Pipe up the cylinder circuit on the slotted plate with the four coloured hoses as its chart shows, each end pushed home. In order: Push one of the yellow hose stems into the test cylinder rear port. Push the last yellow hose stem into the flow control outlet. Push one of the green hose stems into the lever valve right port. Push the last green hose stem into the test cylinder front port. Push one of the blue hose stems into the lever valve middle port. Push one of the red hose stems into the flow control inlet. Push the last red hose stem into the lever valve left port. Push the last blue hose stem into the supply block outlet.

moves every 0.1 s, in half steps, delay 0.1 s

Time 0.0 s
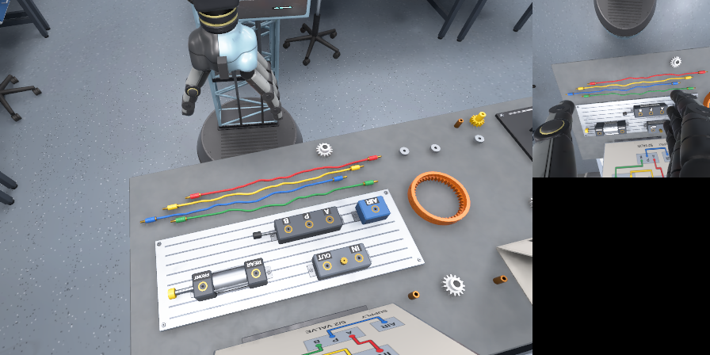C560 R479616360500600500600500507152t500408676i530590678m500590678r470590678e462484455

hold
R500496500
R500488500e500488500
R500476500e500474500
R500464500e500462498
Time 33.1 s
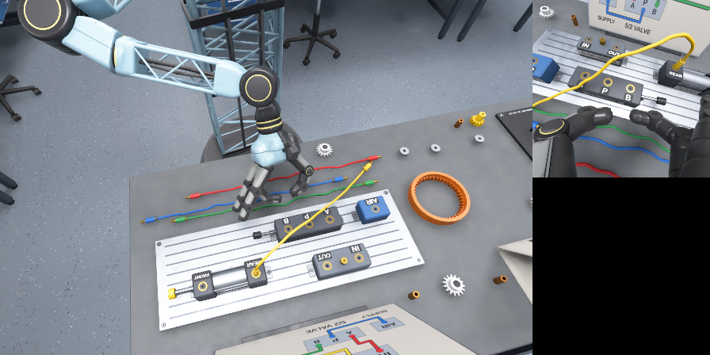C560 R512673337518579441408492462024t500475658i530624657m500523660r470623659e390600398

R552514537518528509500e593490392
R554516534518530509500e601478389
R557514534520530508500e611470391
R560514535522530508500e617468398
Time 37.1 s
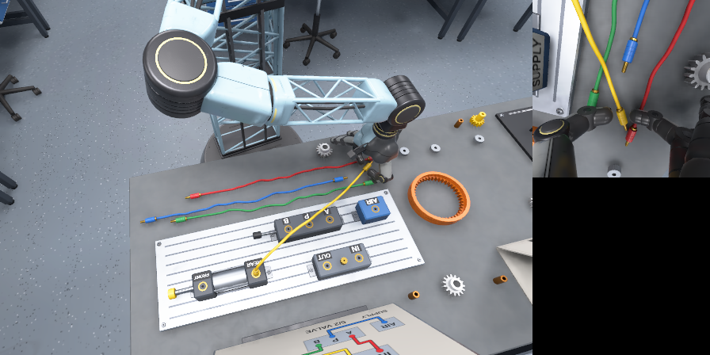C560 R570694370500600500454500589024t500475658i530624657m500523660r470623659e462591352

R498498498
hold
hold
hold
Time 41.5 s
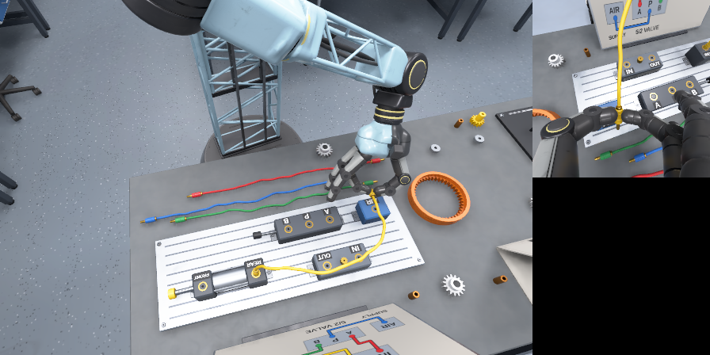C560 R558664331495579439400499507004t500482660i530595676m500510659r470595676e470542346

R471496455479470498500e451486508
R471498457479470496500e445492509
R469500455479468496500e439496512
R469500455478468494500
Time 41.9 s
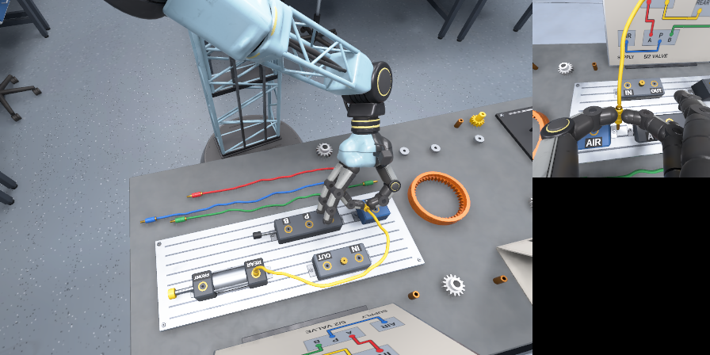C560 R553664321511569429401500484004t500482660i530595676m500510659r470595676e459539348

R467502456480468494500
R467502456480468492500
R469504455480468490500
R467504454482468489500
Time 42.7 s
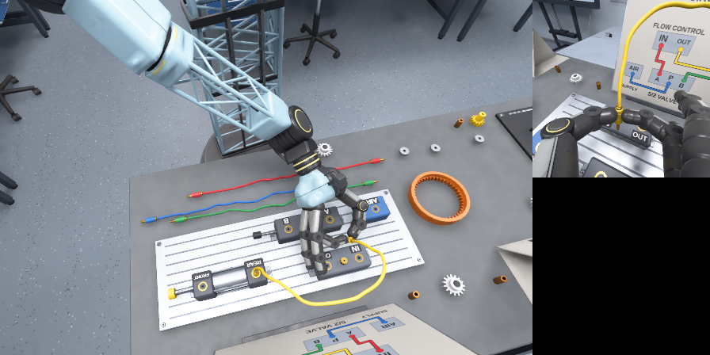C560 R541665303550546427418499443004t500482660i530595676m500510659r470595676e431545356

R467510454488474488500
R469512457492480489500
R479510474
hold
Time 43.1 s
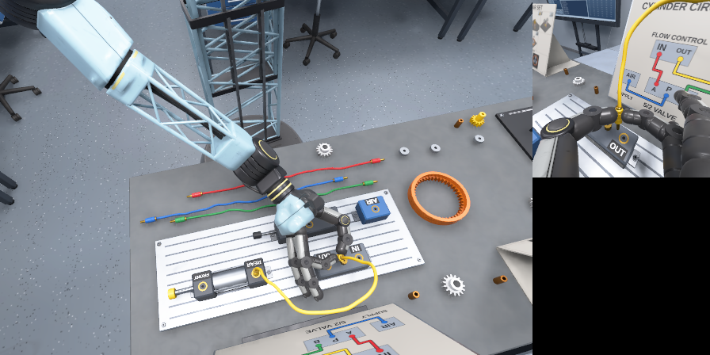C560 R534667293567535435431499428004t500482660i530595676m500510659r470595676e413559366

R500498498500500498500
hold
hold
hold
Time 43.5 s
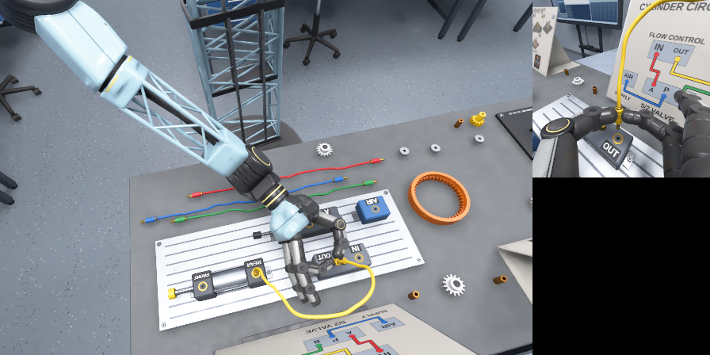C560 R534667293568534435431500428004t500482660i530595676m500510659r470595676e412560366

R502500502
hold
R500506500
R498510500
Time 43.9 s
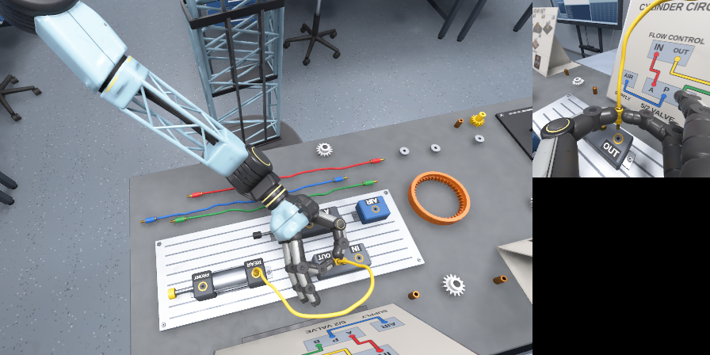C560 R534667293568534435431500428004t500482660i530595676m500510659r470595676e412560366

R498512502
R496510503
R498510500
R498512500
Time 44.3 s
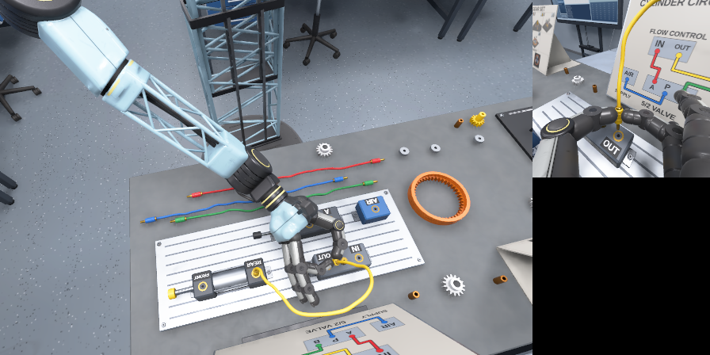C560 R534669293568534435431500428004t500482660i530595676m500510659r470595676e412562367

R498512500
R496510501
R498510502
R498510502
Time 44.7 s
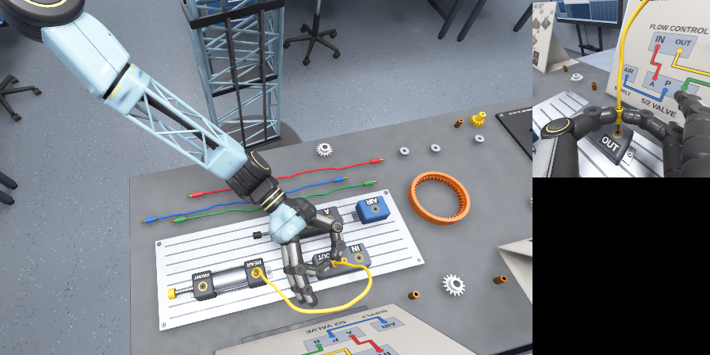C560 R533672293568534435431500428004t500482660i530595676m500510659r470595676e412564367

R500510500
R500510498
R504510497
R504508497
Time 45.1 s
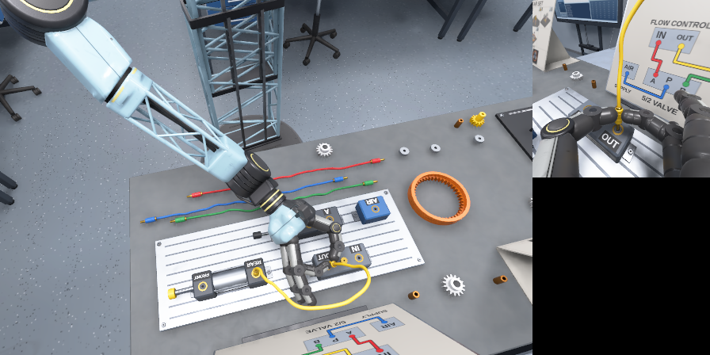C560 R533674293568534435431500428004t500482660i530595676m500510659r470595676e412567367

R504508497
R504508497
R504508499
R502498500
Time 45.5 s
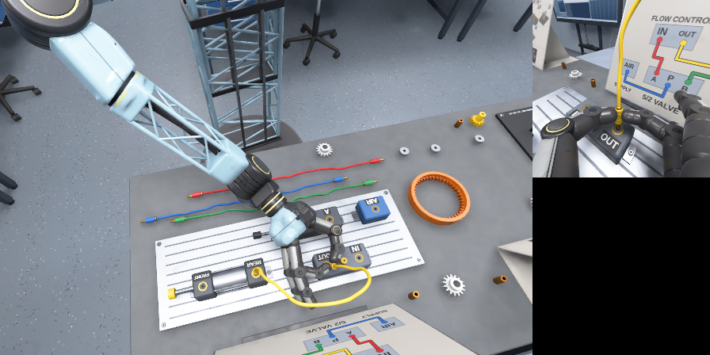C560 R533676292568534435431500428004t500482660i530595676m500510659r470595676e413568367

hold
hold
hold
hold
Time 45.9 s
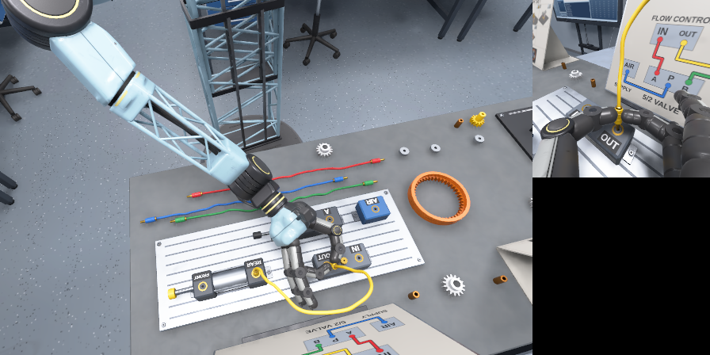C560 R534675292568534435431500428004t500482660i530595676m500510659r470595676e413568367

hold
hold
R500500500
hold
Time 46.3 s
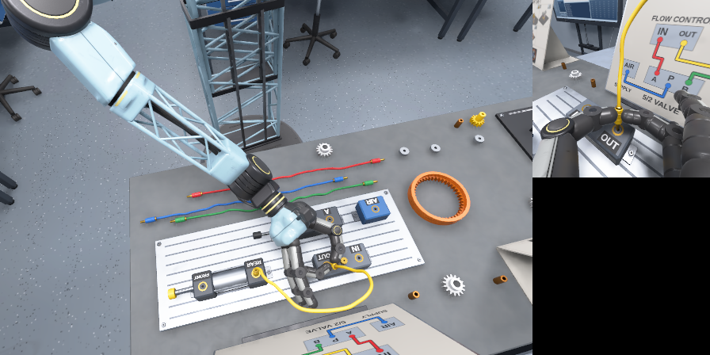C560 R534675292568534435431500428004t500482660i530595676m500510659r470595676e413568367

hold
R502504500
R502508500
R498512502
R497510507
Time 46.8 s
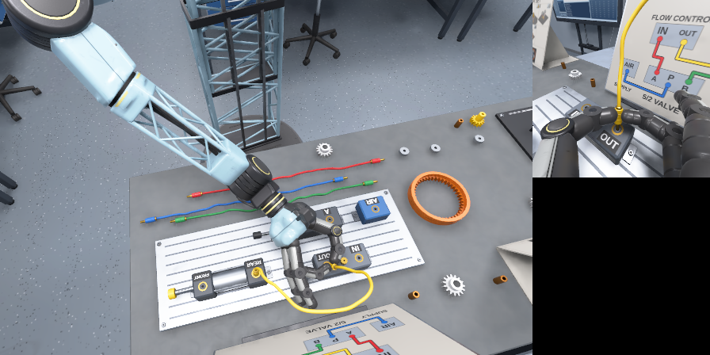C560 R534676292568534435431500428004t500482660i530595676m500510659r470595676e413569367

R494508509
R490508512
R490508512
R488506512
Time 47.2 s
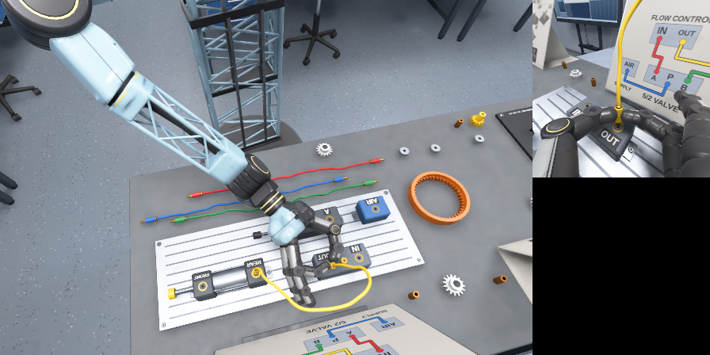C560 R532676294568534435431500428004t500482660i530595676m500509659r470595676e412569367

R491506508t500522483m500474481r500499500
hold
hold
hold
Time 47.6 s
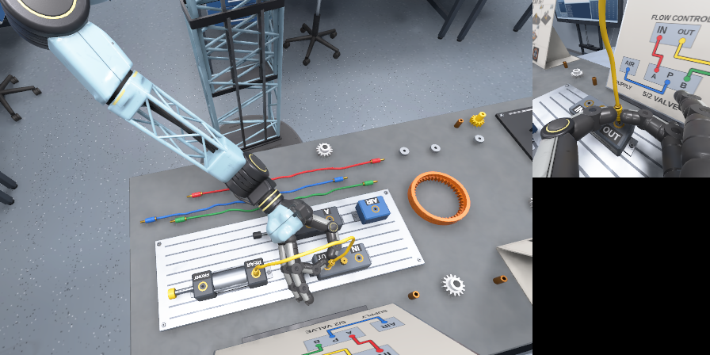C560 R532676295568534435431500428003t500482661i530595676m500508658r470594676e411569368

hold
hold
Rt500523482m500475483
hold
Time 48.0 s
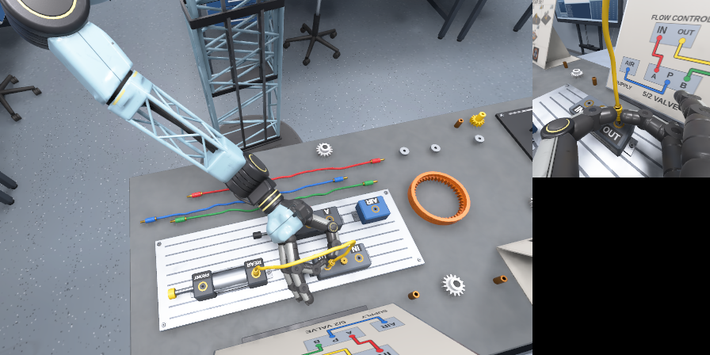C560 R532676295568534435431500428003t500482661i530595676m500508658r470594676e411569368

hold
hold
hold
hold
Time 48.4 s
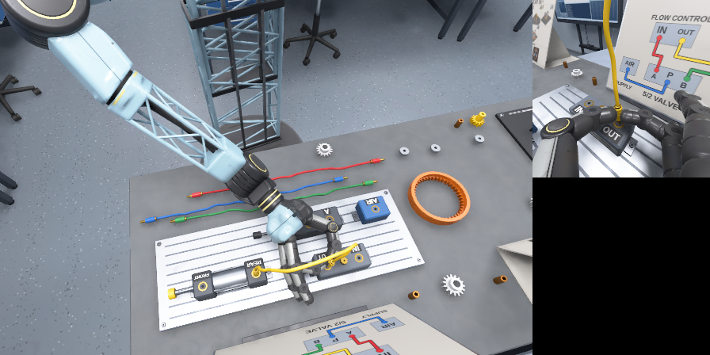C560 R532676295568534435431500428003t500482661i530595676m500508658r470594676e411569368

R496506501
R496510501
R494516501
R494518501
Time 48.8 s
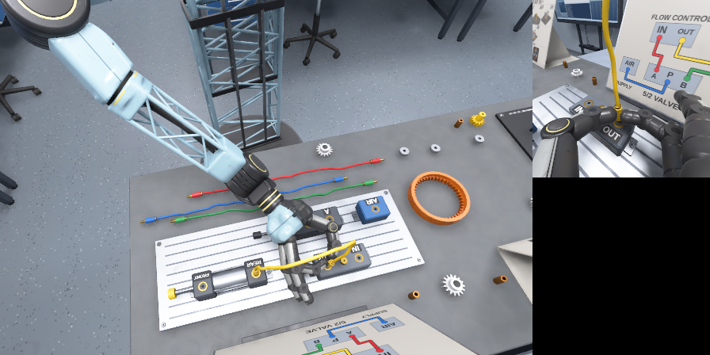C560 R532677295568533435431500428003t500482661i530595676m500508658r470594676e411570368

R496518501
R496516501m500476485
R496518499t500522483m500474482
R496520499
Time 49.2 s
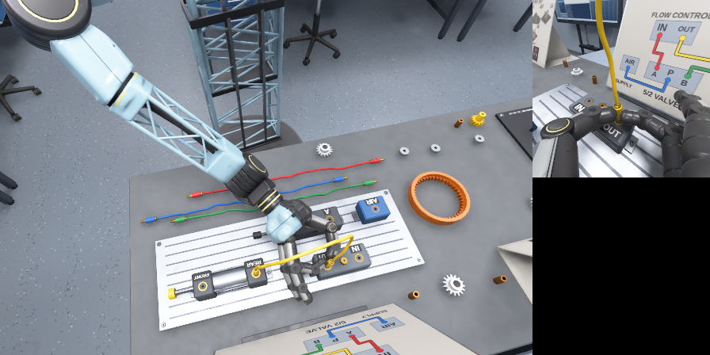C560 R532678295568533435431501428003t500481661i530595676m500508657r470594676e411570368

R498518498
R498518498t500523484m500476485
R497508496t500520487
R497510496
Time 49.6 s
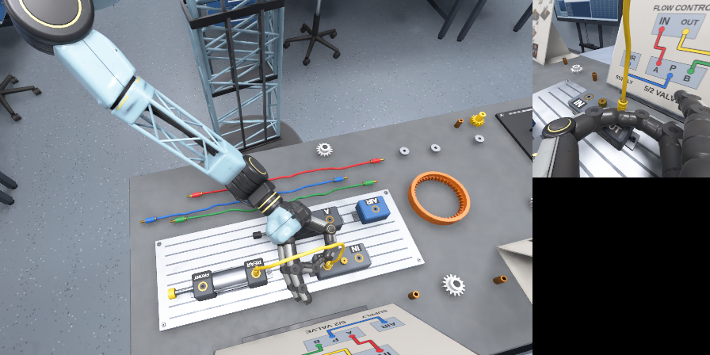C560 R531680295568534435431500428000t500485658i530595676m500503655r470594676e411572369

R497512496
R497514496m500478485
R497516494t500521486
R497518494
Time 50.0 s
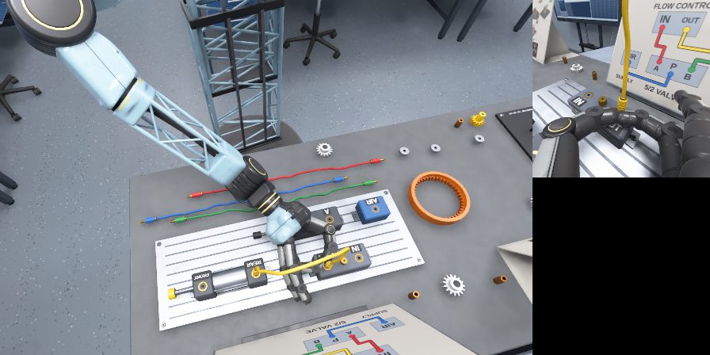C560 R531681296568534435431500428000t500485658i530595676m500503655r470594676e411573369

R497520494
hold
hold
hold
R499502496
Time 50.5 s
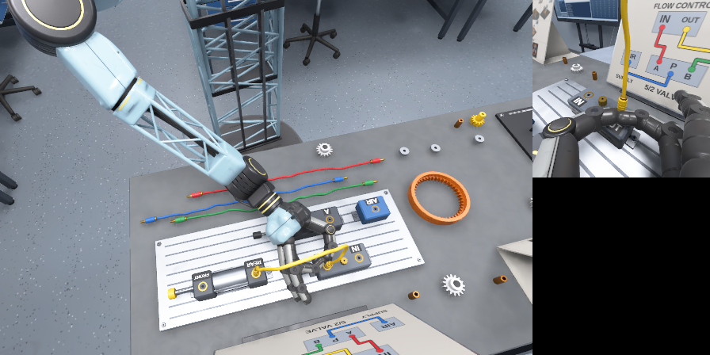C560 R531681296568534435431501428000t500485658i530595676m500503655r470594676e411574369

R497500496t500520487m500478486
Rt500514491i500507497m500487492r500508497
R497502494t500501497i500517491m500504500r500517491
Rt500493500i500522487m500516504r500522487
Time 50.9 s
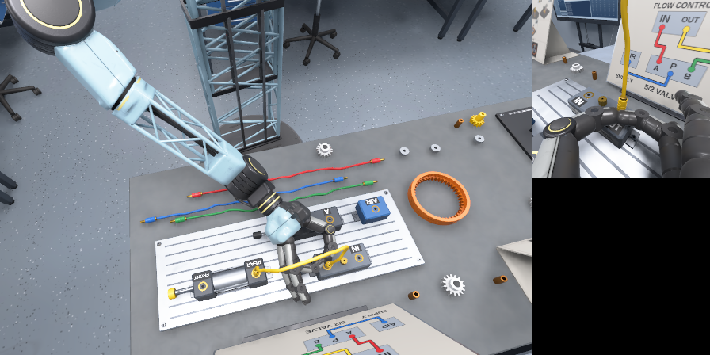C560 R531681296568534435431500428000t500485659i530599674m500503656r470599674e411573369

Rt500492501m500517505r500520486
Rt500492501i500515489m500515505r500515489
Rr500509493
Rt500495500
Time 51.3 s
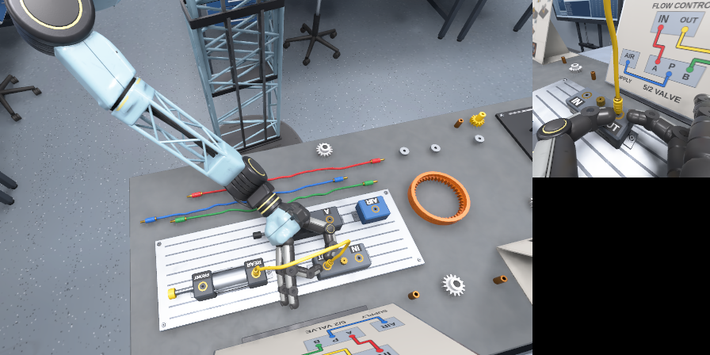C560 R531681295568534435431500428017t500479658i530621661m500519660r470623659e411573369

Rm500501500
Rt500497500
hold
hold
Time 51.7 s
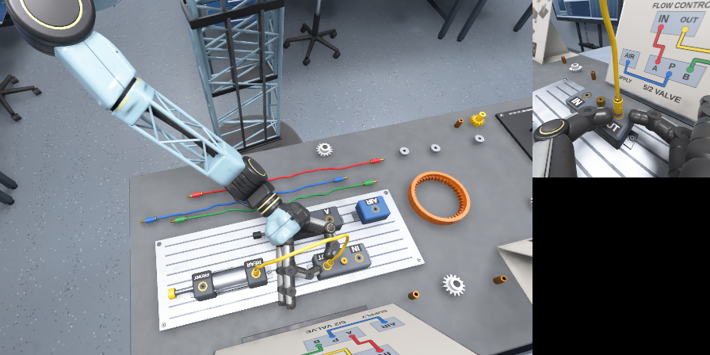C560 R531681295568534435431500428022t500476657i530624657m500521660r470625657e411573369

Rt500499501
hold
Rt500500501
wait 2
R504486497498500500500t500500501
R509470494
R511460492t500501500
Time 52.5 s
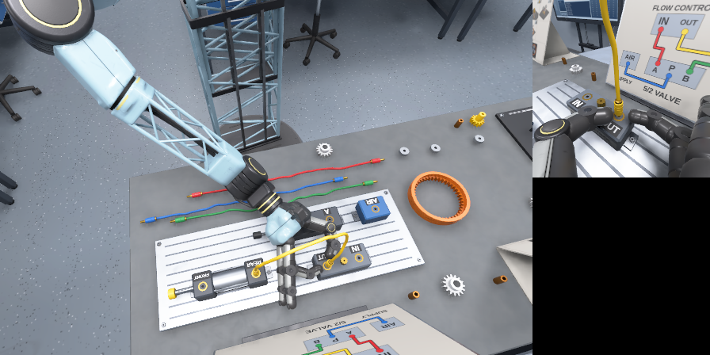C560 R531679295568534435431500428022t500476658i530624657m500521660r470625657e411572368

R509462492
R505478495500500498500
R502492498
hold
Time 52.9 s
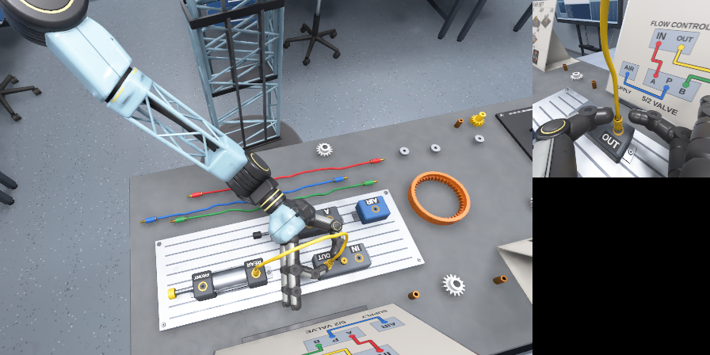C560 R533673293568533435431500428021t500477658i530624657m500521660r470625657e412567367

hold
Rt500502500m500498500
Rt500505500m500495500
hold
Rt500504500m500495500
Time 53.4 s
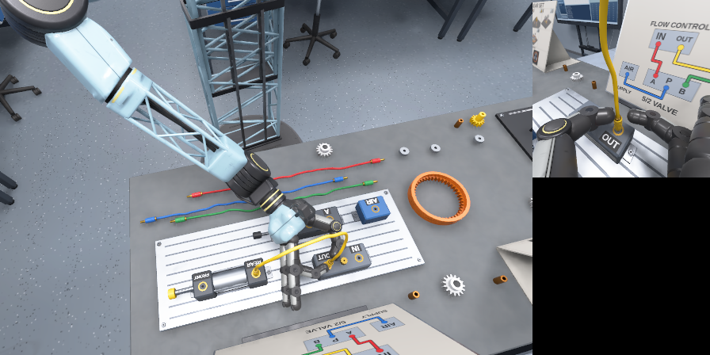C560 R533673293568533435431500428016t500479658i530624657m500518660r470625657e412567367

Rt500499500m500495500
Rm500495500
Rm500495500
Rm500495500
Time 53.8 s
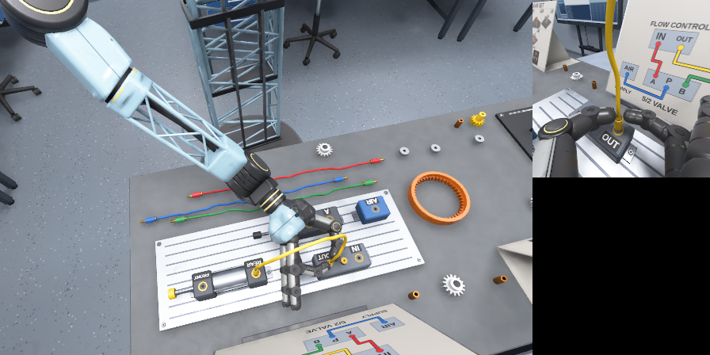C560 R533673293568533435431500428009t500479658i530624657m500512660r470625657e412567367

Rm500495500
Rt500505498i500499501m500495497r500499501
Rt500510495i500495504m500489492r500496504
Rt500512494i500493506m500487491r500491508
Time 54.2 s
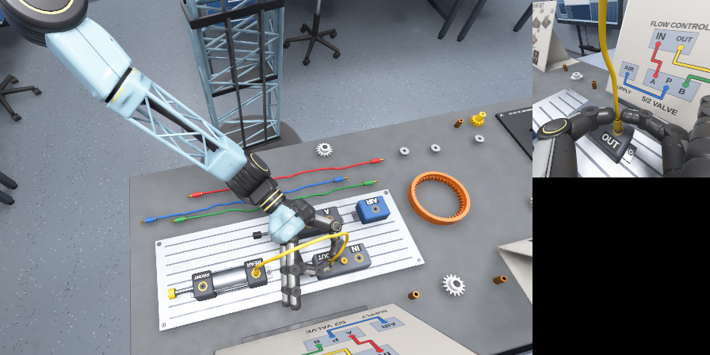C560 R533673293568533435431500428005t500480658i530624658m500508659r470624657e412567367

Rt500510495i500493506m500488493r500491507
Rt500510496i500492506m500487493r500492506
Rt500510495i500492506m500486492r500492506
Rt500511495i500492506m500485492r500492505
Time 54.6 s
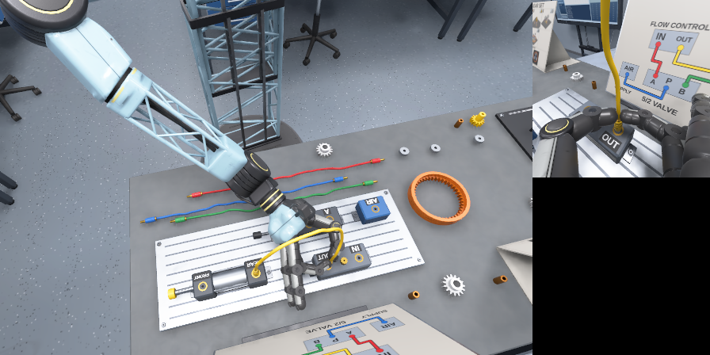C560 R533673293568533435431500428002t500483657i530613666m500508659r470613666e412567367

Ri500492505m500484491r500492505
Rt500512494m500482489r500494504
Rt500514492i500497502m500479486r500493504
Rt500516491i500495502m500476484
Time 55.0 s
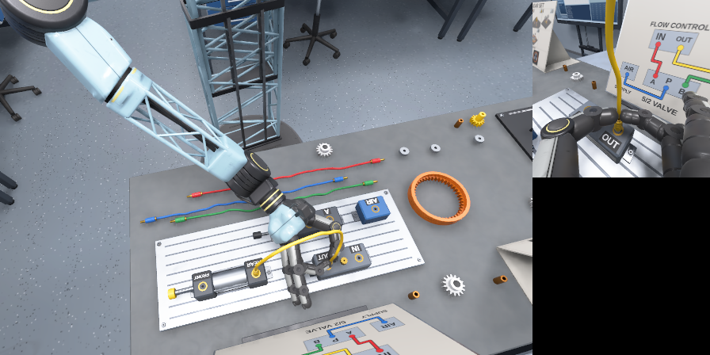C560 R533673293568533435431500428001t500484658i530605671m500508659r470606671e412567367

Rt500517489m500474481r500497501
Rt500519488i500497502m500472479r500497501
Ri500495502m500472478r500497501
Rm500472479r500495502
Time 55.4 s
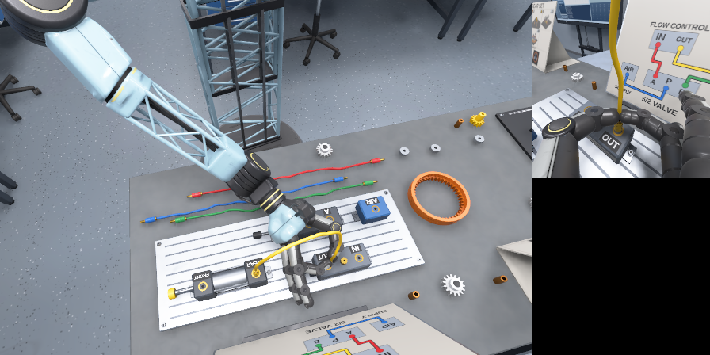C560 R533673293568533435431500428000t500486656i530602673m500505658r470600674e412567367

Rt500518489i500497501r500495502
Ri500497501
hold
Rm500473480
R500508500
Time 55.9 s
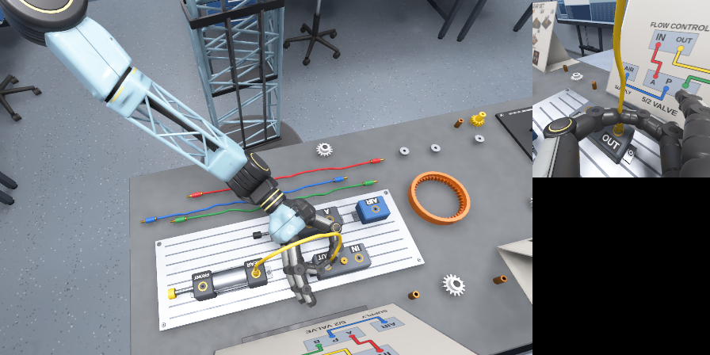C560 R533673293568533435431500428000t500487657i530595676m500505658r470595676e412567367

R500514500
R500518502
R498520502
R498522500
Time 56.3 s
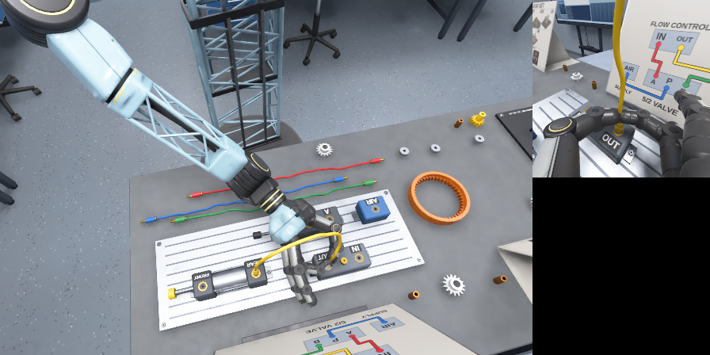C560 R533674293568533435431500428000t500487657i530595676m500505658r470594676e412568367

R500520500
R498518502
R498522502
R498524502
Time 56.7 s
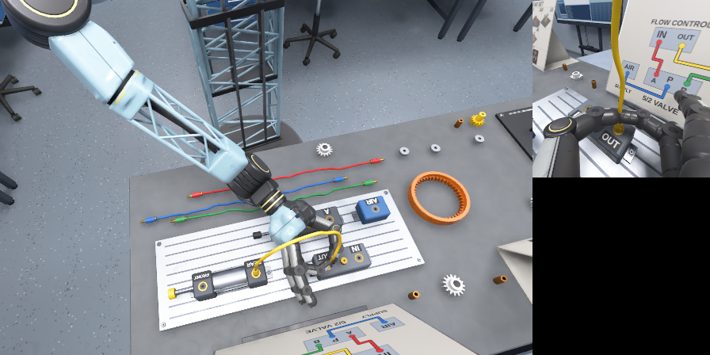C560 R533674293568533434431500428000t500487657i530595676m500505658r470594676e412568367

R498526502502500502500
hold
hold
R498526502502500502500
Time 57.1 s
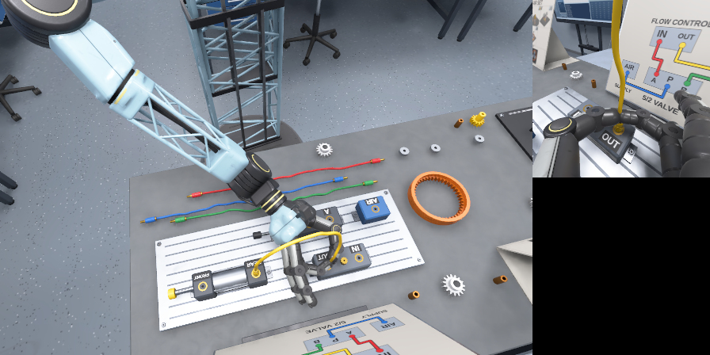C560 R533674293568534435431500428000t500487657i530595676m500505658r470594676e413568367

hold
R500526502
R500526502502500500500
hold
R498526502
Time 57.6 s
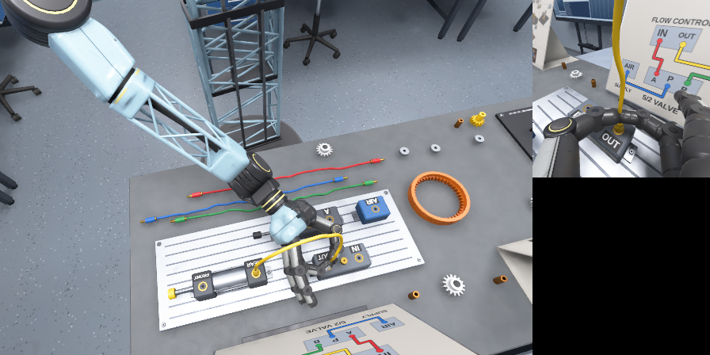C560 R533675293567535435430500428000t500487657i530595676m500505658r470594676e413566366

hold
hold
R500504500
R500504502r500501500
R500506502t500512493i500507497m500482487r500508496
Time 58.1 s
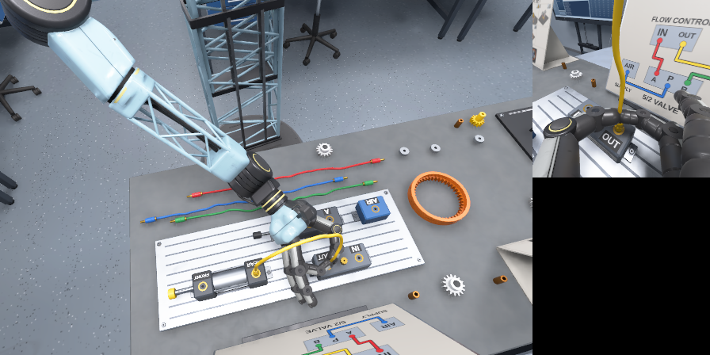C560 R533674293567536435430500428000t500487657i530595676m500505659r470594676e413565366

R498506502500500500500t500500499i500520489m500500497r500520489
Rt500491501m500514501r500520488
Rt500490502i500518488m500517502r500516489
Rt500490502i500513489m500516502r500514489
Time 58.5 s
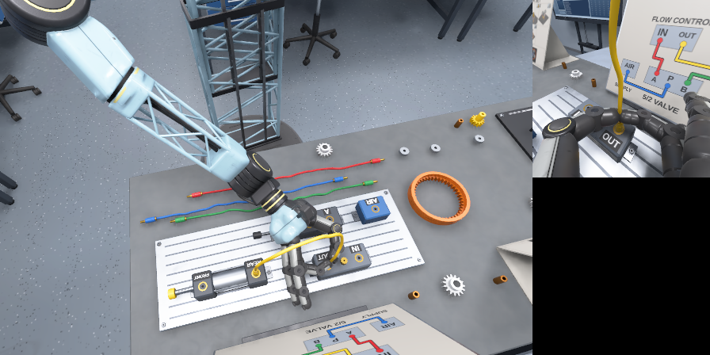C560 R533674293567536435430500428001t500484657i530611668m500509658r470611668e413565366

Rt500495500i500510492m500510502
Rt500499500m500502501
Rm500498500
Rt500501500
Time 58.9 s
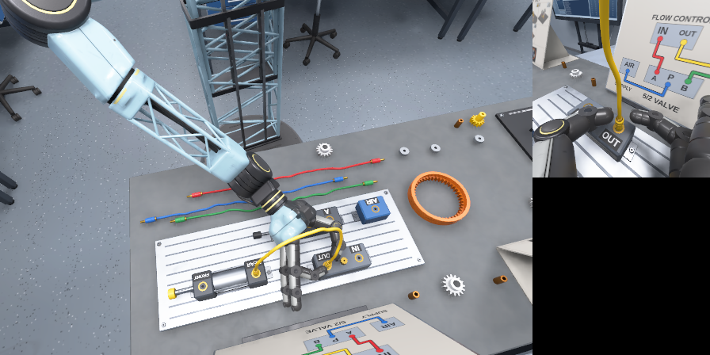C560 R533675293567536435430500428024t500476658i530625657m500523660r470624657e413566366

hold
hold
hold
hold
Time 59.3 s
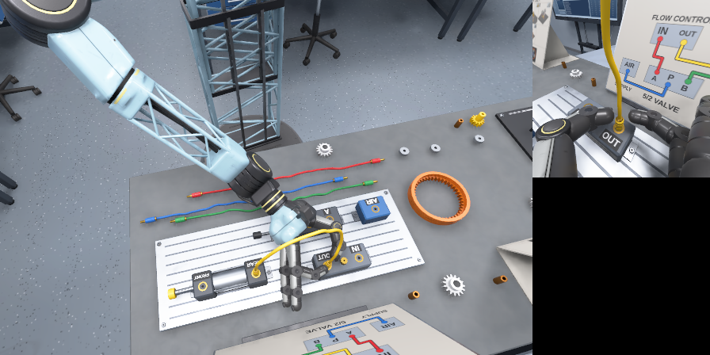C560 R533675293567536435430500428021t500477658i530624657m500521660r470625657e413566366

R498504502
R496508503498500498500
R496510503
R496510503
hold
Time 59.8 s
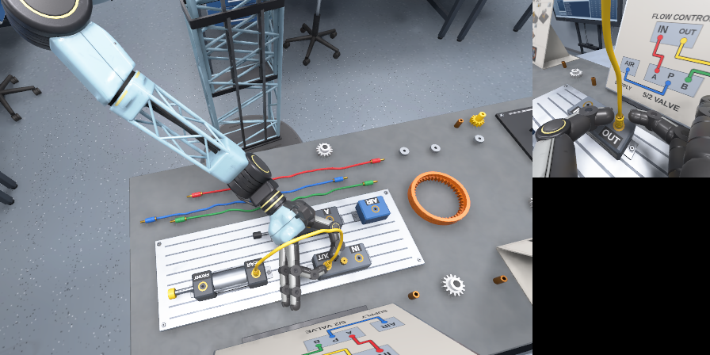C560 R533677294567534435430500428020t500477658i530624657m500521660r470625657e412569367

hold
hold
Rt500503500m500496500
Rt500504500m500495500
Rt500504500m500495500
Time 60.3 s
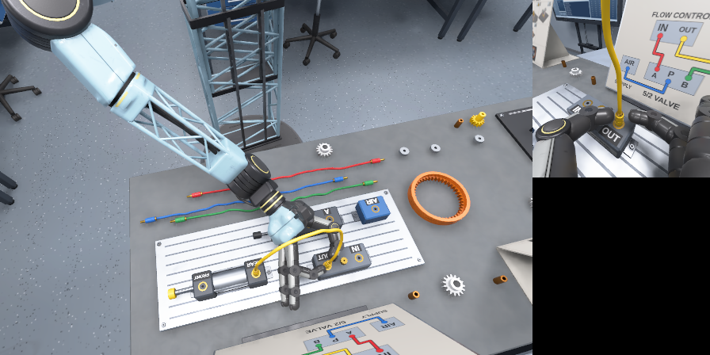C560 R532677294567534435430500428019t500478658i530624657m500520660r470625657e412569367

Rt500504500m500495500
Rt500499500m500495500
Rt500498500m500495500
Rt500502498m500495497r500499501
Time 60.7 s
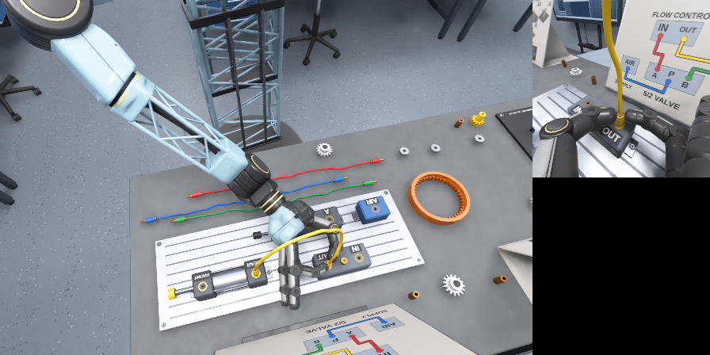C560 R532677294567534435430500428010t500480658i530624657m500513661r470625657e412569367

Rt500511494i500497502m500485490r500494505
Rt500518490i500493506m500476483r500493506
Rt500519489i500491508m500474481r500492506
Rt500519489i500492506m500473481r500492506
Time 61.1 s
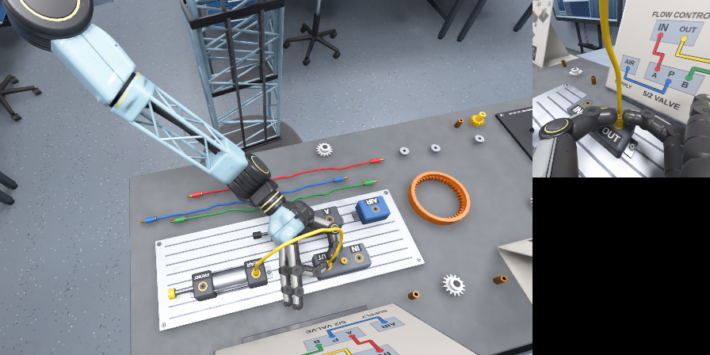C560 R533677294567534435430500428006t500482657i530617663m500511659r470619662e412569367

Ri500494504r500492506
Ri500495504r500492505
Ri500494504r500492505
Ri500494504r500492505
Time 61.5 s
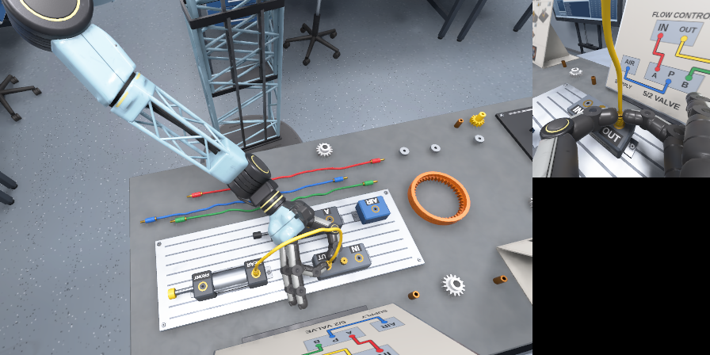C560 R533677294567534435430500428006t500483657i530610669m500512659r470609669e412569367

Ri500496502r500492505
Ri500498501r500492505
Ri500498501r500493503
Ri500496502
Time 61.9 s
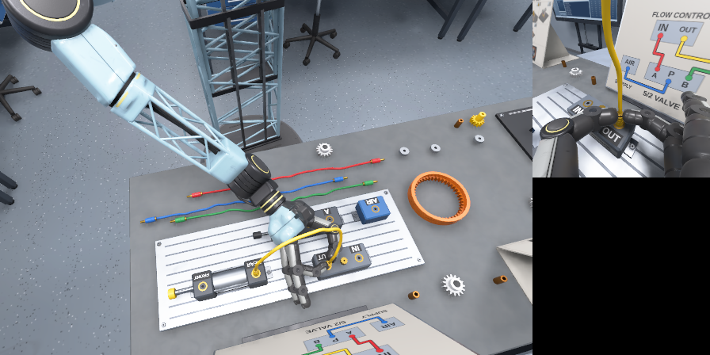C560 R533677294567534435430500428006t500483657i530605672m500512659r470600674e412569367

hold
Rr500498501
Ri500497501
hold
Ri500497501
Ri500496502
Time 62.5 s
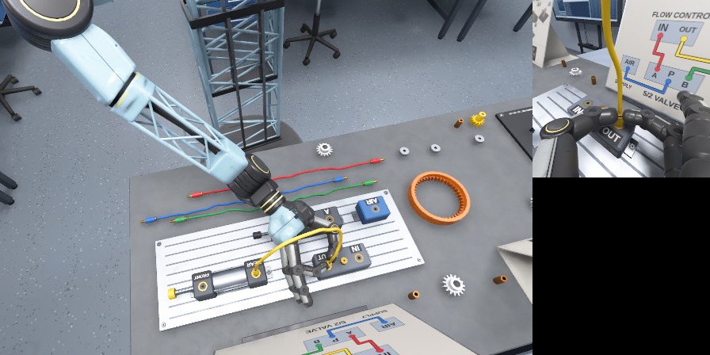C560 R533677294567534435430500428005t500483657i530599675m500512659r470595676e412569367

hold
R498496500
R498494500
hold
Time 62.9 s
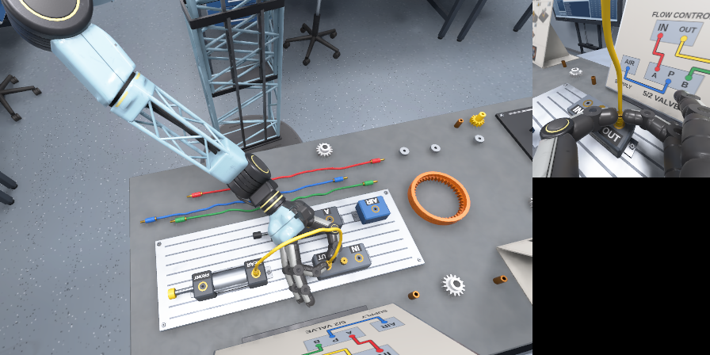C560 R533677294567534435430500428005t500483657i530595676m500512659r470595676e412569367

hold
hold
R500496500t500510494m500485491
R500498500t500500499m500499500
